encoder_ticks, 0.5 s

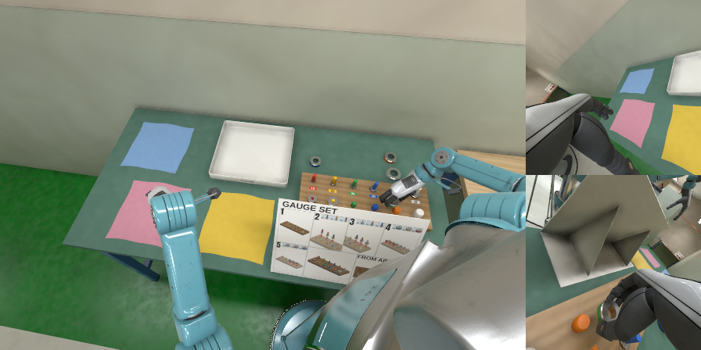R joints -53 48 30 94 103 -60 -96, 155 -479 933, 0 -1 -100, 54 84 -1, 36, tips 15 18 124, 22 69 126, 3 70 125. L joints 50 1 -29 91 7 -101 29, 559 83 1191, 0 0 -100, -100 0 0, 96, tips 15 12 123, 21 -106 124, 4 -106 125. Torso joints 499. Base. Camera 201 138 1834, 35 -38 -86, -75 -66 -2
1448,2599,2385,3119,3224,1370,958,36,15,18,124,22,69,126,3,70,125,2621,2060,1720,3079,2125,903,2382,96,15,12,123,21,-106,124,4,-106,125,499,0,0,2048

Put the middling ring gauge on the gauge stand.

1576,2633,2263,3176,3136,1416,1121,22,17,35,121,21,57,123,4,65,124,2621,2060,1721,3079,2125,903,2382,96,15,12,123,21,-106,124,4,-106,125,499,0,0,2048
